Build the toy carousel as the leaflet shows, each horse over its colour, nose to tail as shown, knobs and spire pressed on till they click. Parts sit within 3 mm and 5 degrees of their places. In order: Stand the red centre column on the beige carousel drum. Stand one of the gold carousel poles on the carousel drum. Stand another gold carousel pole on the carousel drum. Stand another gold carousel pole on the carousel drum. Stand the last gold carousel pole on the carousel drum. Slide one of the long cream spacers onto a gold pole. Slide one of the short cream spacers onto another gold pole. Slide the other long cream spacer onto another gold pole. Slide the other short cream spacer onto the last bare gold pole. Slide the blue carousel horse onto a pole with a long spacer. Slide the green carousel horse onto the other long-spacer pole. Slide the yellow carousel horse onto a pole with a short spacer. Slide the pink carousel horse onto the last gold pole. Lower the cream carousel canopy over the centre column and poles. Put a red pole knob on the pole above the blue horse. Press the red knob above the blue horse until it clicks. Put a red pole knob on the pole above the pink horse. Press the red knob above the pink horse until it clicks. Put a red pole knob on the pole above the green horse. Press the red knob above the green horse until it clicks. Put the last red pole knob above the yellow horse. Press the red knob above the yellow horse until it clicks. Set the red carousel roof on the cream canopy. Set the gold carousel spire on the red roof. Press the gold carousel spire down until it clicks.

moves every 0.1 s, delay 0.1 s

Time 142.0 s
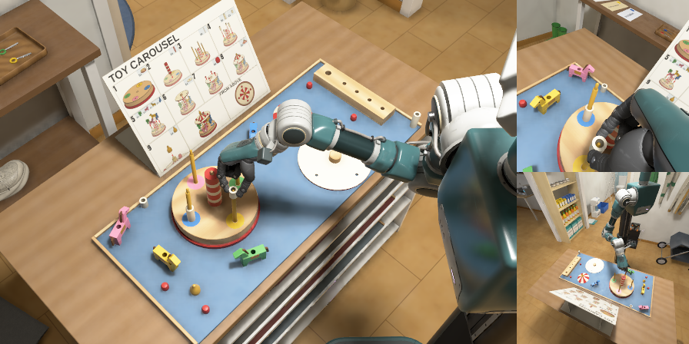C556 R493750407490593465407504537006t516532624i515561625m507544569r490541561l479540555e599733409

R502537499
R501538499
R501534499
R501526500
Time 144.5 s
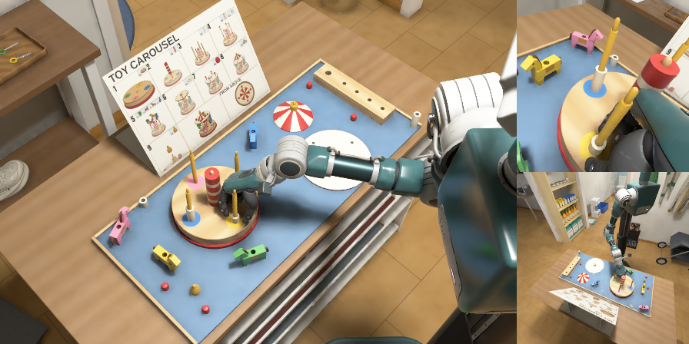C556 R493776407490593465407504537019t515523624i516571626m506543573r490541565l478539559e603733404

R501464500r500500501
R500453499
R500447499
R501445500
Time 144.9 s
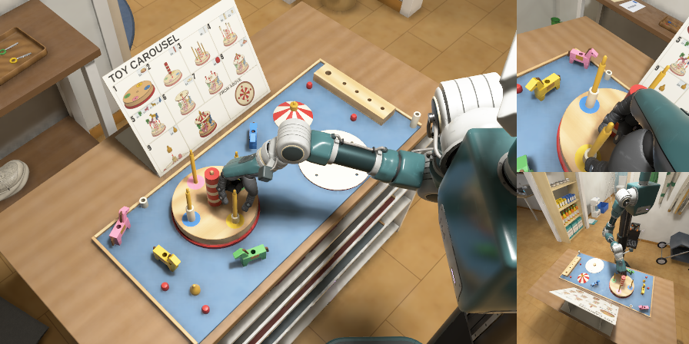C556 R493760407490593465407504537019t515523624i516571626m506543574r490541566l478539559e602733406

R512457506499501500500e499497510
R529480518499504500500
R543500526500506500500
R548508530500506500500
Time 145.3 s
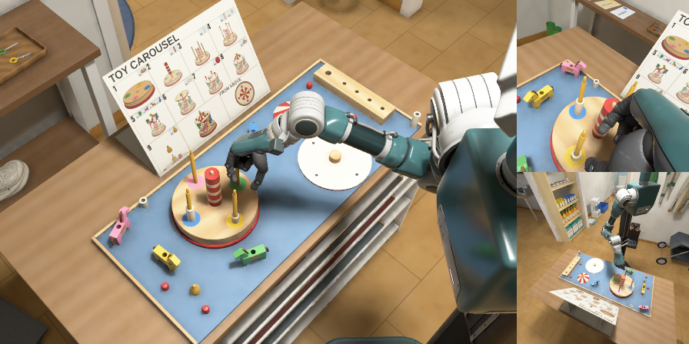C556 R501746413488593466409504541019t515523624i516571626m506543574r490541566l478539559e604731410

R548510530500506500500
R546511530500506501500
R546512530500506500500
R546512530500507500500e542476493
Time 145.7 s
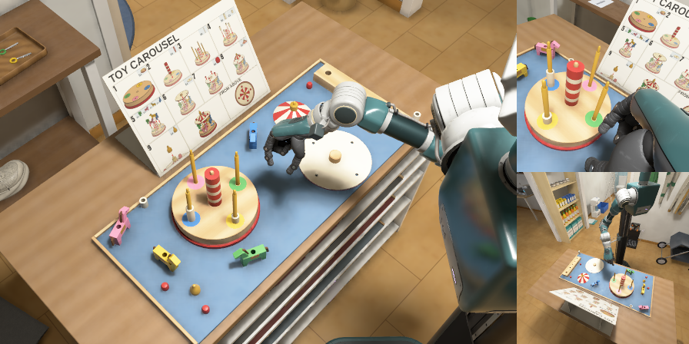C556 R524751429484593467414503550019t515523624i516571626m506543574r490541566l478539559e629722406

R546512529500507500500e541470498
R546512529500506500500
R546511530501506500500
R546511529501507500500
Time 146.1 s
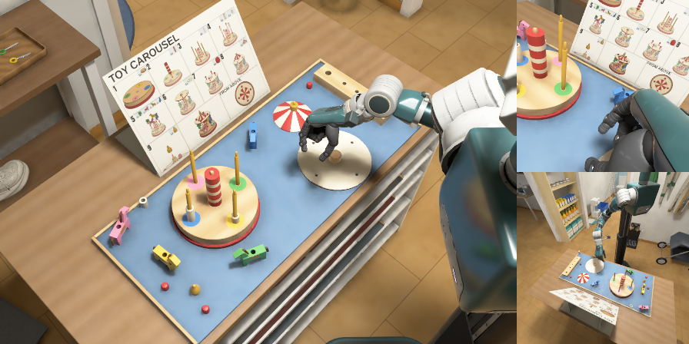C556 R544756442481593469419503558019t515523624i516571626m506543574r490541566l478539559e645711404

R545511529500507500500e519484488
R545512529500507500500e512490487
R545512530501507500500e510492490
R545512529501506500500e509491495
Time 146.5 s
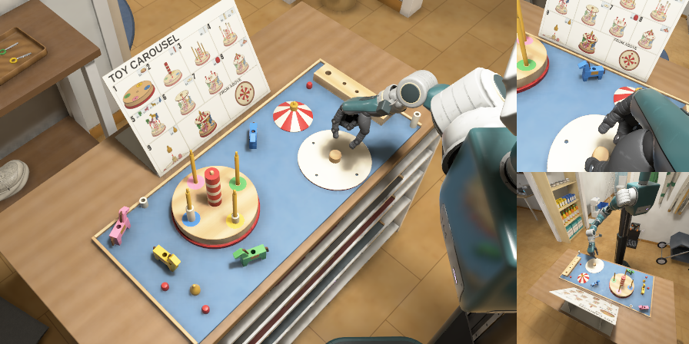C556 R561761454477593471425502566019t515523624i516571626m506543574r490541566l478539559e650706399

R545511529500506500500e507492498
R545511529500507500500
R545512529501507500500
R545511529501507499500
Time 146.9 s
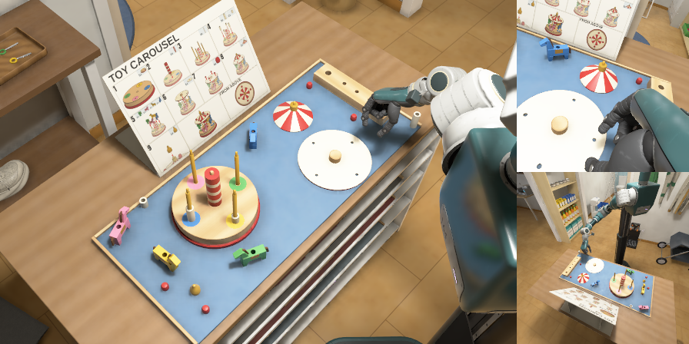C556 R583766469473593474432501573019t515523624i516571626m506543574r490541566l478539559e654702397

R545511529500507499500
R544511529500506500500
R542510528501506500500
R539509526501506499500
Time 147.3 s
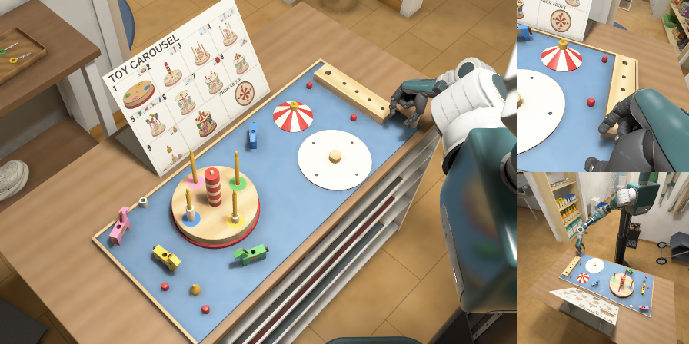C556 R600771481471593476438501579019t515523624i516571626m506543574r490541566l478539559e653702400

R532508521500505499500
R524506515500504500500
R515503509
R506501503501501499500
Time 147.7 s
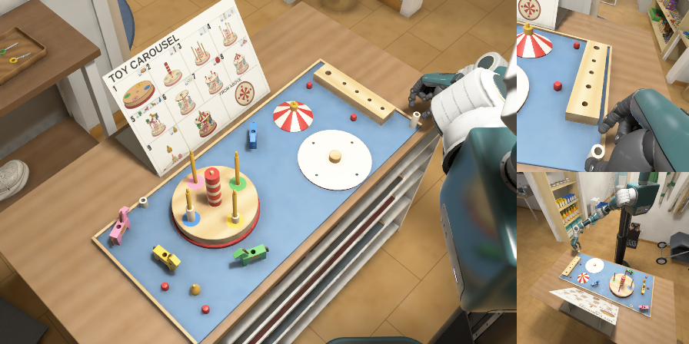C556 R612774490469592478444501583019t515523624i516571626m506543574r490541566l478539559e651703405

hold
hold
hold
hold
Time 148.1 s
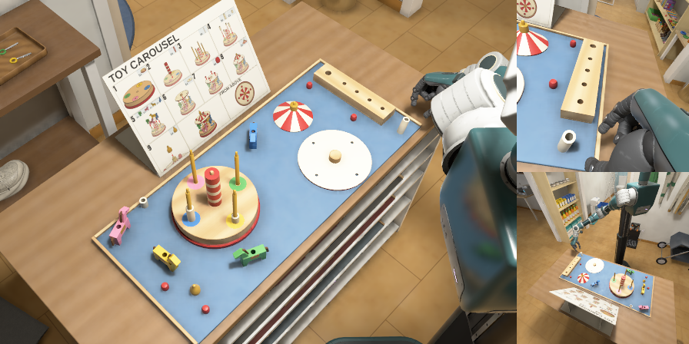C556 R613774490469593479444500583019t515523624i516571626m506543574r490541566l478539559e651703405

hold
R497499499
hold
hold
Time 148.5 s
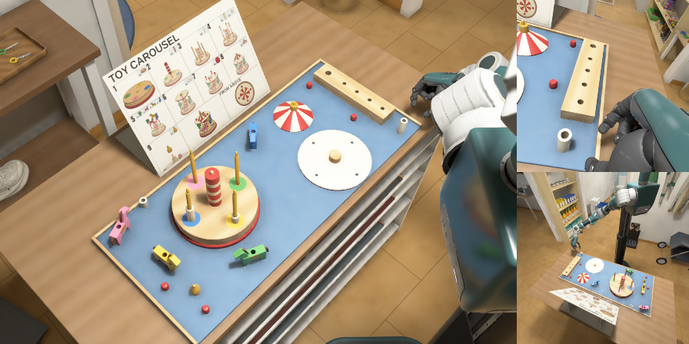C556 R613774490470593479444501583019t515523624i516571626m506543574r490541566l478539559e651703405

hold
R488499492500500501500
R477498485
R475498484499500501500
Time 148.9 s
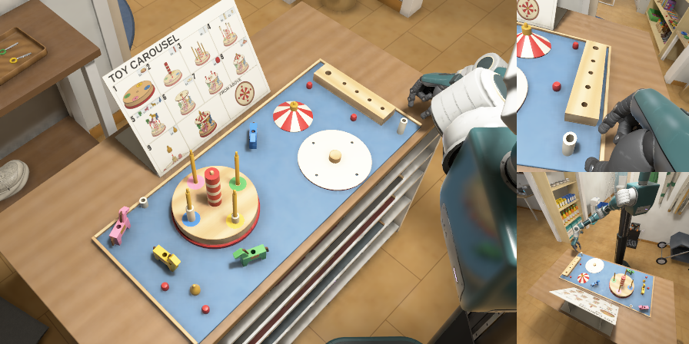C556 R610774488469593479444500583019t515523624i516571626m506543574r490541566l478539559e651704404

R480498487
R488500492
hold
hold
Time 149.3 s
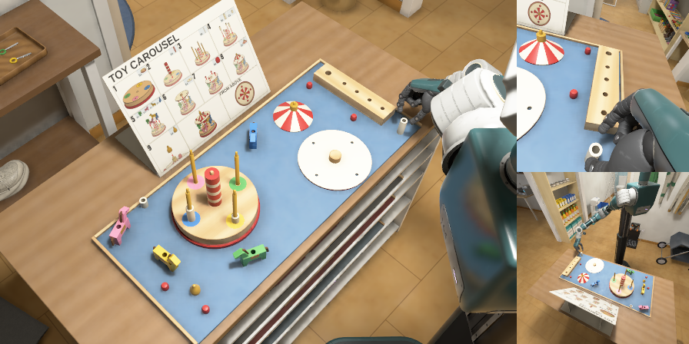C556 R603774484468592478444501583019t515523624i516571626m506543574r490541566l478539559e652704401

R499499499
R499501499
R499510499501499500500
R499519500
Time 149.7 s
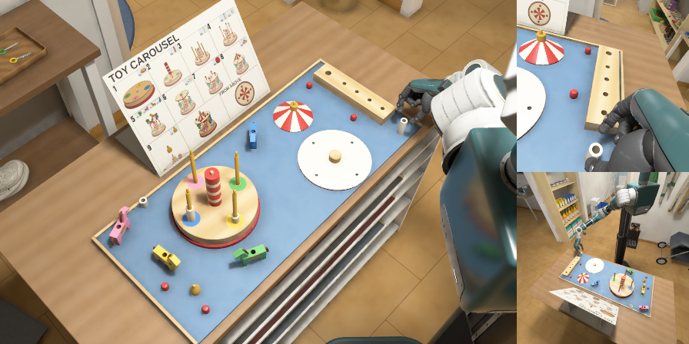C556 R603774484468592478444501583019t515523624i516571626m506543574r490541566l478539559e651704401

R499520500
R500516499
R500509498500500500500
hold
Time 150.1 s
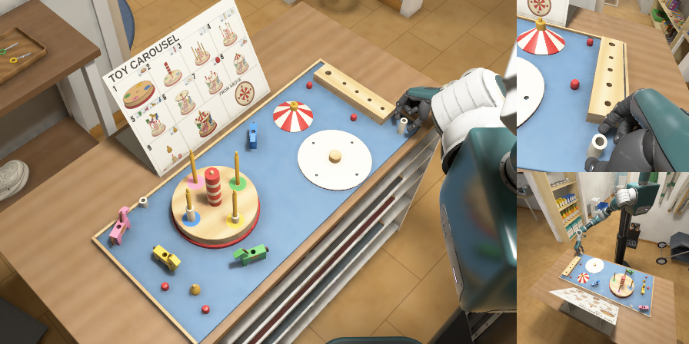C556 R603782484468592478444500583019t515523624i516571626m506543574r490541566l478539559e648708402

hold
hold
Rt500505500i499494500
hold
Rt500505500i500493500
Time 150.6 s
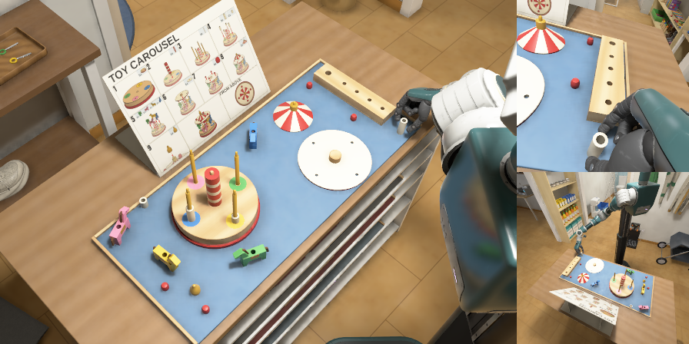C556 R603783484468592478444500583015t515526625i515568626m506543574r490541566l478539559e647709402

Rt500505500i501493500
Rt500504500i501493500
Rt500504500i501493500
Rt500502499i500496499
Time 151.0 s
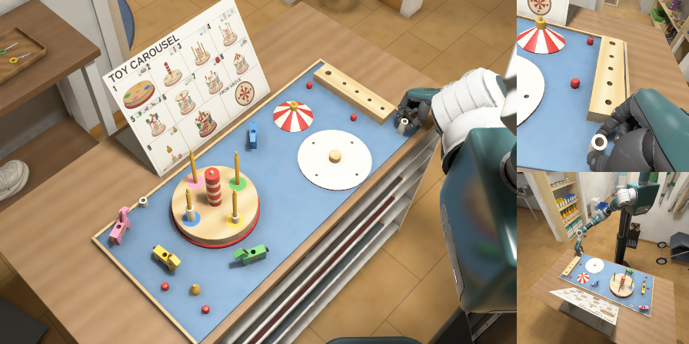C556 R603782484468592478444500583006t515530625i516560627m506543574r490541566l478539559e647709402

Rt500505499i500495498m500500498r500500498l501500499
Rm500500497r500500497l501500497
Rt501507498i501494498r500500497
R497493498m500500497r500500497l500500498
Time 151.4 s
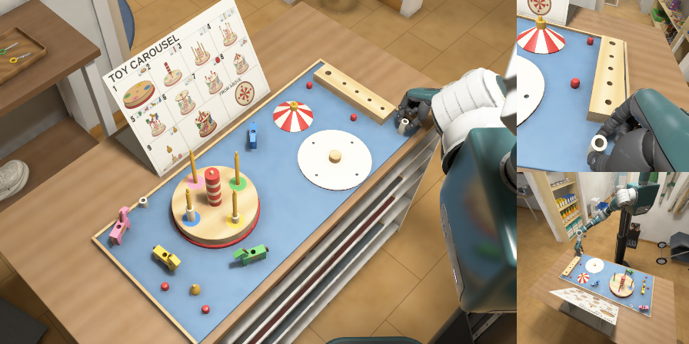C556 R603783484468592478444500583006t515530625i516559626m506543572r490541564l479539557e647709402

R494481497500499500500
R484475493500496500500m500500498r500501498l500501499
R469477486500493500500
R458481481500490500500
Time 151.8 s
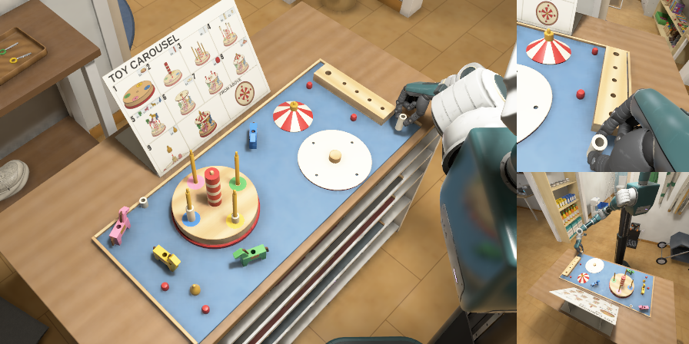C556 R599775482469592477440500580006t515531624i516559626m506544569r490541561l479540556e650706401

R454481480500489501500
R453481480500489501500
R453482480500489500500
R454482479500489500500
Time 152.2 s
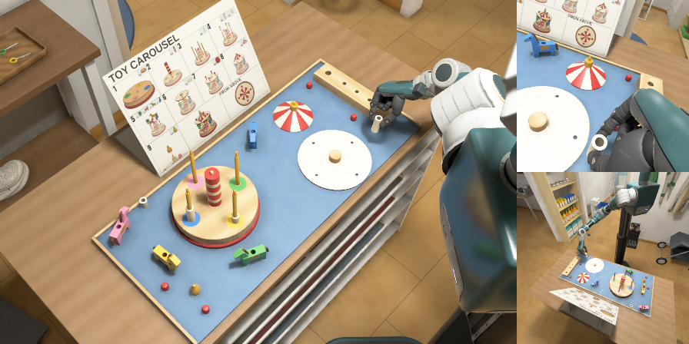C556 R580767473473592473428500570006t515531624i516559626m506544569r490541561l479540555e651704402

R453482479500489501500
R453481479500489501500e487510513
R453481479500489500500e483513514
R453481479500490500500
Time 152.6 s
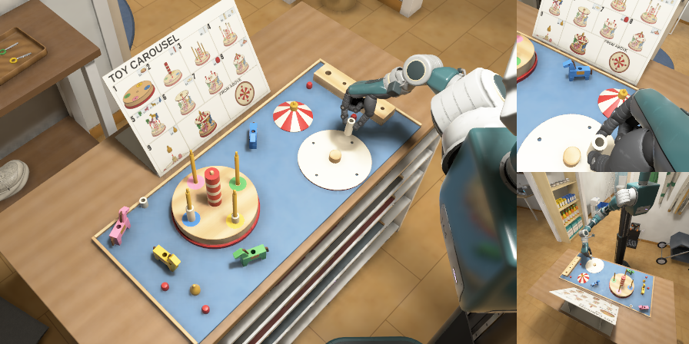C556 R560759464477592469418499557006t515531624i516559626m506544569r490541561l479540555e648705407

R453481479500490500500
R453482479500489500500
R453482479500489501500
R453482479500489501500
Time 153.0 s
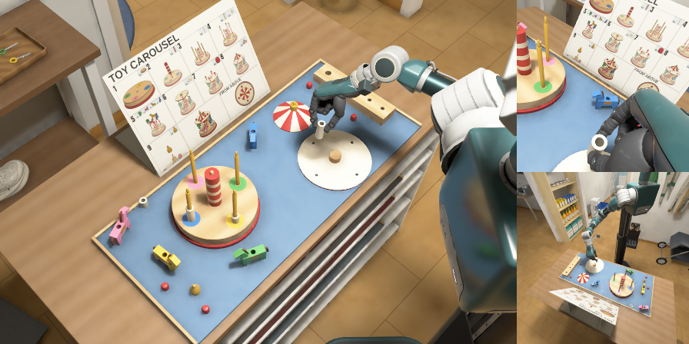C556 R541751455483592466410499543006t515531624i516559626m506544569r490541561l479540555e641708416

R453481478500489500500
R454481478500489500500
R454481479500489500500
R454482479500490500500
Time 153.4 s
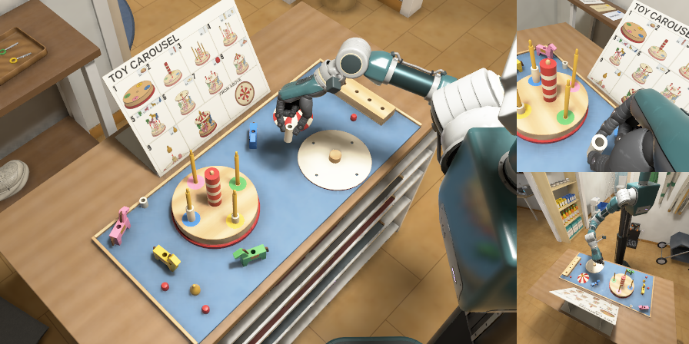C556 R521744446489592463404499528006t515531624i516559626m506544569r490541561l479540555e629709429

R453482478500490500500
R455482479500490501500
R459483481500490501500
R468490484500492500500
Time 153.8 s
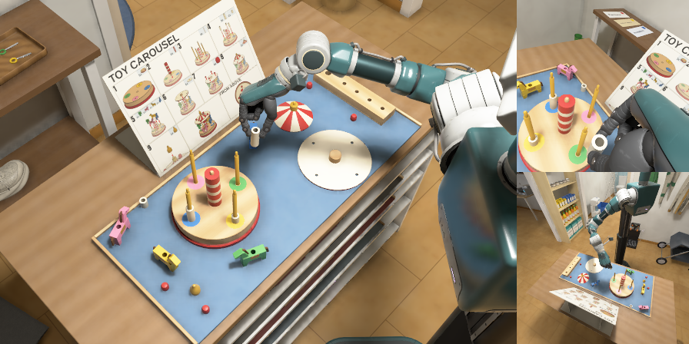C556 R502736437494592462401499513006t515531624i516559626m506544569r490541561l479540555e611708442

R479501489500493500500
R490506494500495501500
R497504497
hold
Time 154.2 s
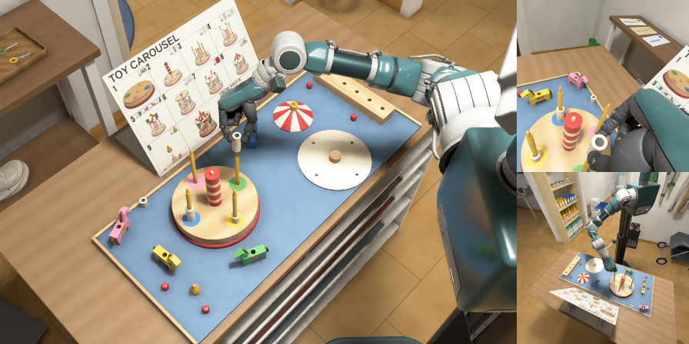C556 R494736433498592462400499503006t515531624i516559626m506544569r490541561l479540555e600707447

hold
hold
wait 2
R502499499
hold
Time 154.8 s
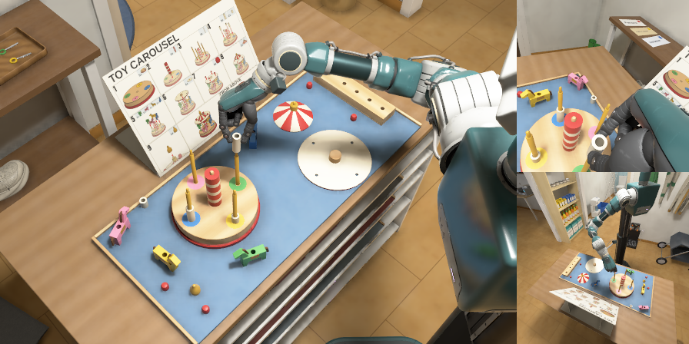C556 R494736433497592462400499503006t515531624i516559626m506544569r490541561l479540555e600707446

R502499498
hold
hold
R499502499500500497500
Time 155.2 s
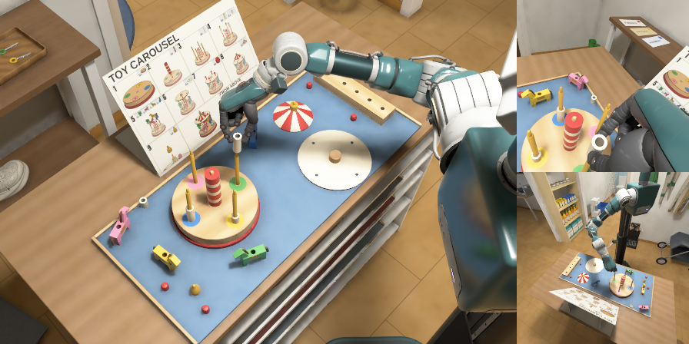C556 R494736433497592462400499503006t515531624i516559626m506544569r490541561l479540555e600707446

R498506500500500495500
R498510500
R500515499500500499500
R501514499
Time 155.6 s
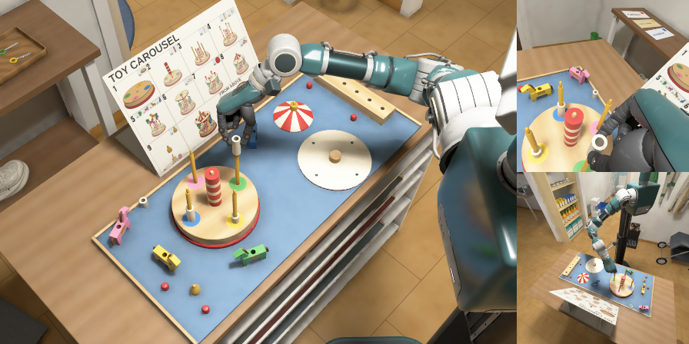C556 R493740433502592461400503503006t515531624i516559626m506544569r490541561l479540555e598706447

R501510499
R501505499
hold
hold
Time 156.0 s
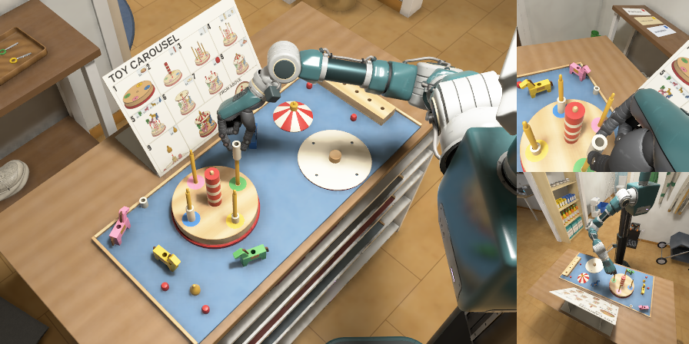C556 R493744433502592461400503503006t515531624i516559626m506544569r490541561l479540555e598708446

hold
R501513499
R501528499
R501536499
R501536499
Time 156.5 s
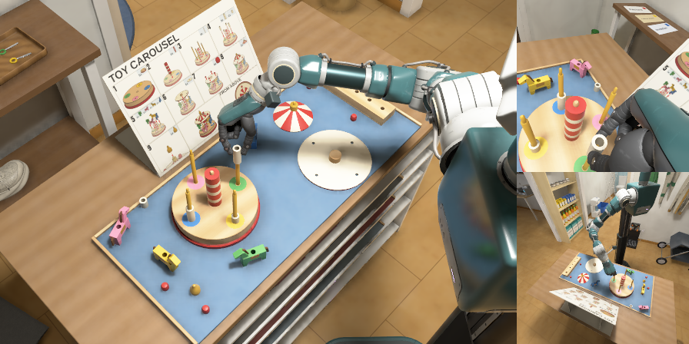C556 R493750433502592461400504503006t515531624i516559626m506544569r490541561l479540555e598710444

R502537499
R502534499501500500500
R501526499
R501518499
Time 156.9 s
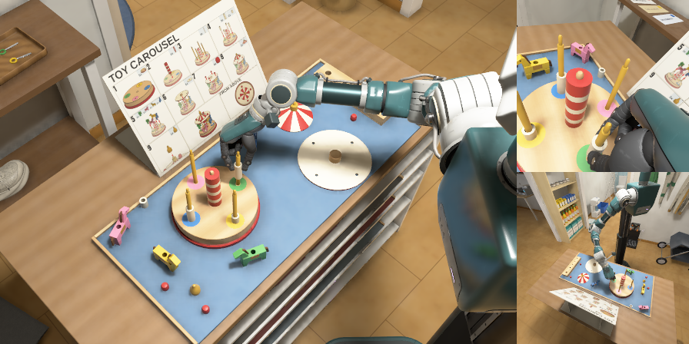C556 R493767433502592461400504503006t515531624i516559626m506544569r490541561l479540555e597715439

R502512499
R501508499
R501505499
hold
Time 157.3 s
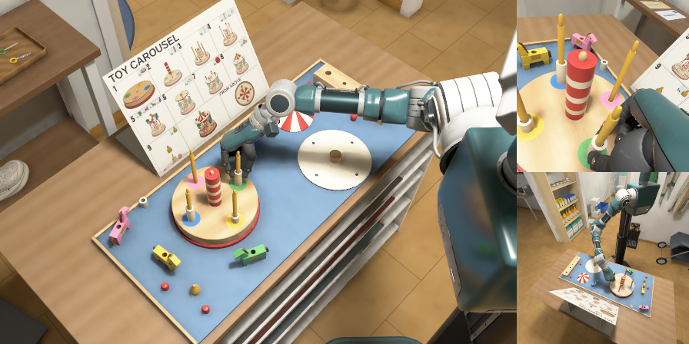C556 R493772433502592461400503503006t515531624i516559626m506544569r490541561l479540555e597716438

hold
Rt500503500i500497500
Rt500499500i500499500
Ri500501500
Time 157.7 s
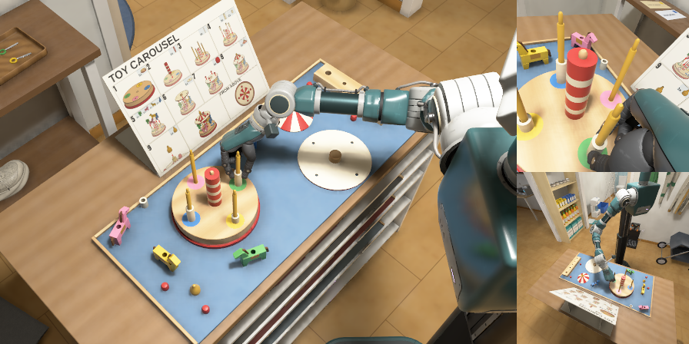C556 R493772433502592461400503503006t515530624i515560626m506543569r490541561l479540555e597716438

Rt500498499i500501499
R501499499t500498500i500502500
Rt500497500i500503500
Rt500492500i499511499m500500502r500500502l500500501
Rt500494500i499509499l500499502
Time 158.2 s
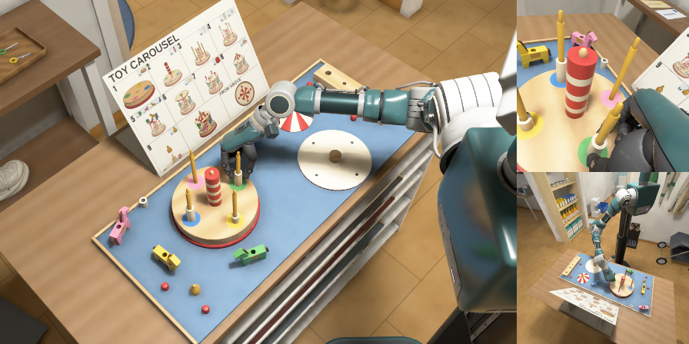C556 R493772433502592461400503503011t515527624i516563626m506543569r490541561l479540555e597716438

Rt500497500m500500502r500500502l501499503
Rm500500502r500500502
R501492499m500500502r500500502l500500502
R501479499m500500502
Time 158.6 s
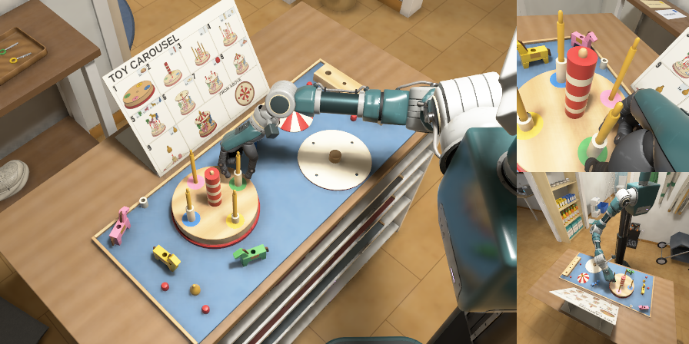C556 R493772433502592461400503503020t515522624i515571625m506543572r490541564l479539558e597716438

R501465499m500500502r500499501l500500501
R501455498r500499501
R498450498499501500500
R494451497499503500500
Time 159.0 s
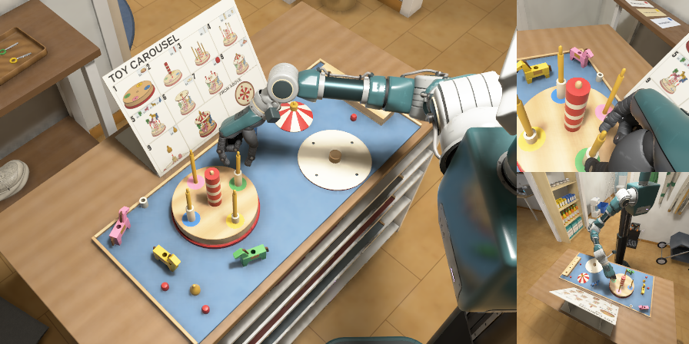C556 R493756433502592462400503504020t515522624i515572625m506543574r490540566l479539560e599712442

R486461496500508500500
R477478494500514500500
R470491492500518501500
R468496491500519501500
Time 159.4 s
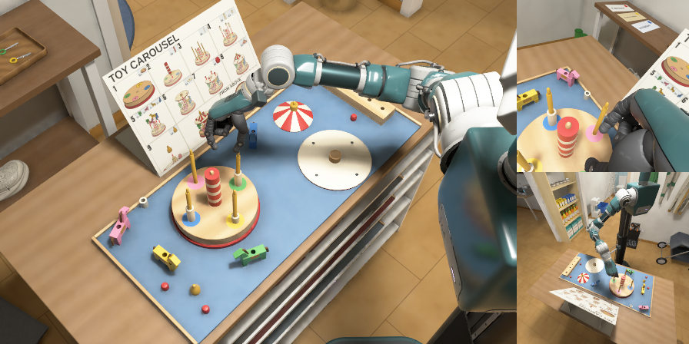C556 R486743432496592462402504519020t515522624i515572625m506543574r490540566l479539560e595709445

R469497492501519501500
R470499493501518500500
R470501493501518501500
R471504492501519501500
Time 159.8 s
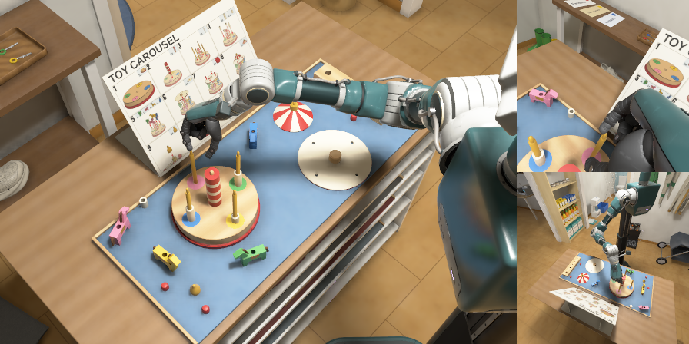C556 R471742429486592465411503545020t515522624i515572625m506543574r490540566l479539560e583715440

R472507492501519501500
R473509492501519501500
R474511493501519500500
R474514493501519500500
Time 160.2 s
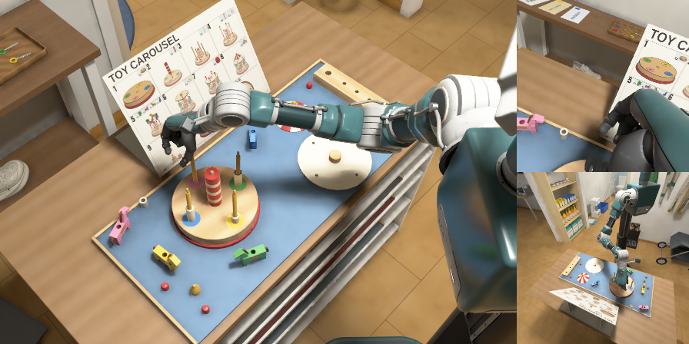C556 R458746426476592471427503569020t515522624i515572625m506543574r490540566l479539560e571722429

R474516493501519501500
R475518493501519501500
R478520494501519500500
R481522494501518500500
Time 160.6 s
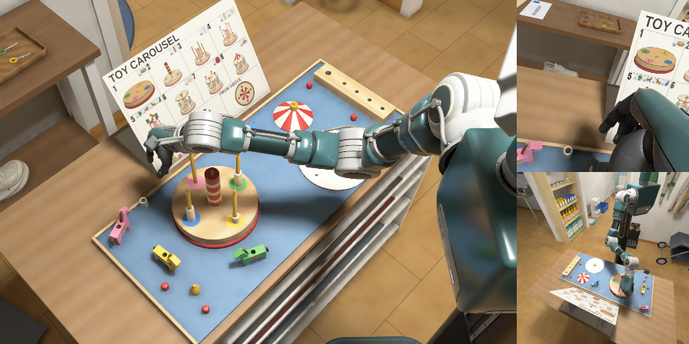C556 R446753424469593479450503586020t515522624i515572625m506543574r490540566l479539560e558726415

R484523495501518501500
R486524496501519501500
R488525496501519500500e475494479
R491527496501519500500e475491483
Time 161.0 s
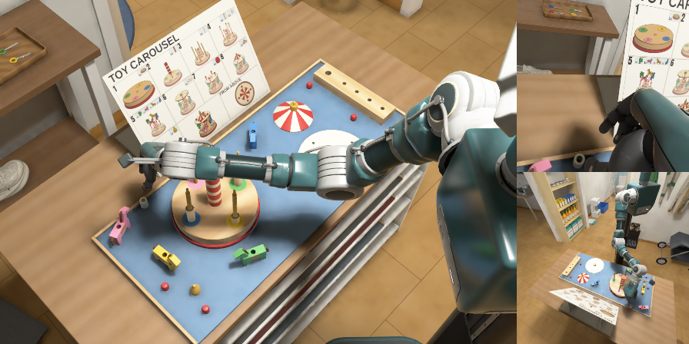C556 R439764422464593489476502597020t515522624i515572625m506543574r490540566l479539560e548726403

R494527497501518500500e477488489
R497526498501517501500e478487491
R499522500501514501500
R501517499501511500500
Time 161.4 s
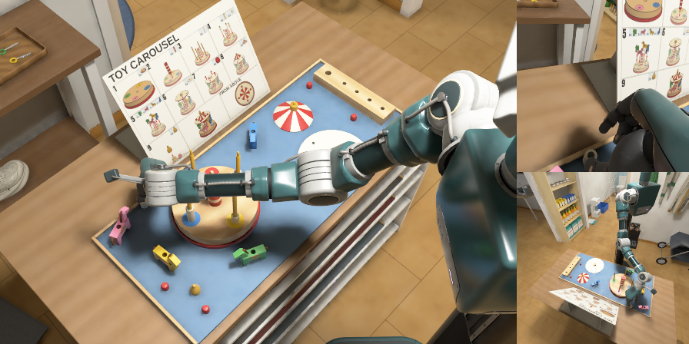C556 R436777421463593500504501600020t515522624i515572625m506543574r490540566l479539560e537721396

R502510499500507500500
R502504499
hold
R501499499
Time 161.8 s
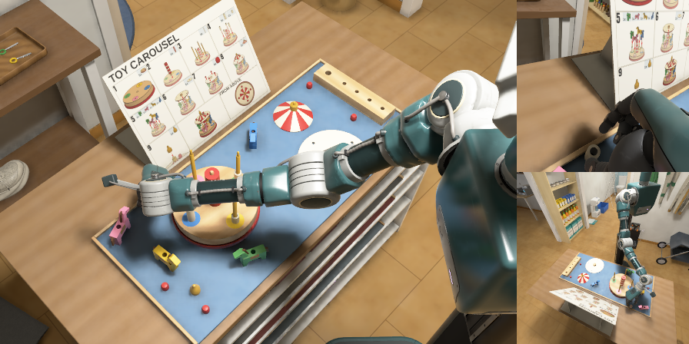C556 R436780421463593503510501600020t515522624i515572625m506543574r490540566l479539560e534719394

hold
hold
R501507498499501500500t500503500i500496500
R500514498t500504500i500497500m500500499r500500499l500500499
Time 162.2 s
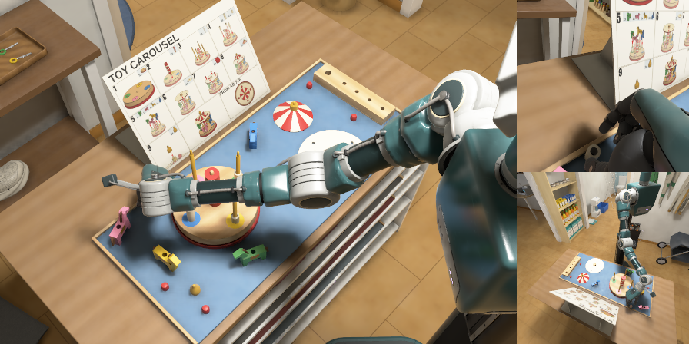C556 R436780421463593503510501599020t515523624i515571625m506543574r490540566l479539560e534719394

R500515498499501500500t500501500i500499500m500501500r500500501l501500500
R501511498t500501500i500499500
R502506499t500503500i500496500m500500499r500500499l500500499
Rt499500500i500499500m500500501r499500500l499500500
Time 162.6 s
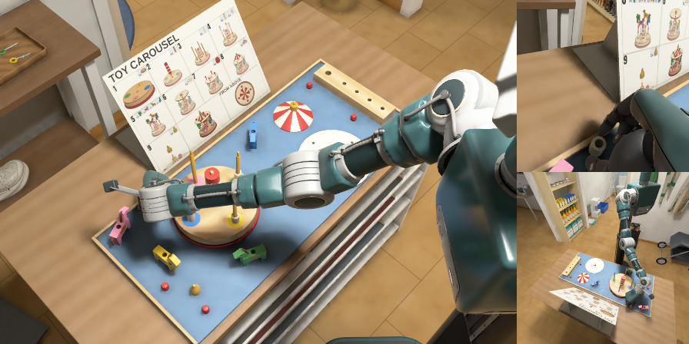C556 R435786421463593502511502599016t515525624i515569625m506544573r490540566l479539560e531717393

Rt500504499i500496499m500500499r500500499l500500499
Rt500499500i500501500m500500501r500500501l501500501
Ri500501500
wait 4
Rt500504500i500497500
hold
